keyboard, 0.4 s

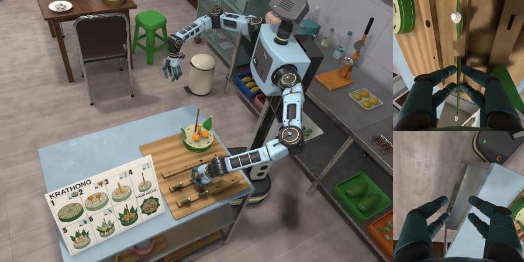R -25 1123 1396, -1 98 -17, 73 -11 -68, 36, tips 19 -26 131, 19 26 131, -19 26 131, -19 -26 131. L 135 1188 743, -32 89 31, 42 43 -80, 6, tips 19 11 130, 19 -11 129, -19 -11 129, -19 11 129. Base. Camera 2076, 8 75 66, 99 -11 0

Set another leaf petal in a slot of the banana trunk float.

L> a4 f17 w8 z7 thumb 0 7 2 index 0 -9 4 middle 0 -10 4 ring 0 10 4
